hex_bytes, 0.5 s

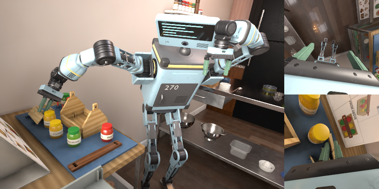R -465 448 862, -22 74 -64, -65 -60 -47, 16. L 377 198 910, 0 100 0, -96 0 -26, 110. Base. Camera 529, 3 35 94, 100 -8 0

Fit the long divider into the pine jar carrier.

8028138B5800800800DAB800800800800800800000800800800
